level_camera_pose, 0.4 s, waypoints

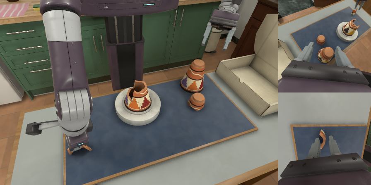R -198 477 241, -29 95 10, -46 -23 86, 30. L 297 327 575, -33 69 -64, -89 -1 45, 70. Camera 561, 1 72 69, 100 -1 0
R451619310471595510454477586030 L574582394467569436411499545070

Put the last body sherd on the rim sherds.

R449628310470595511455476586030
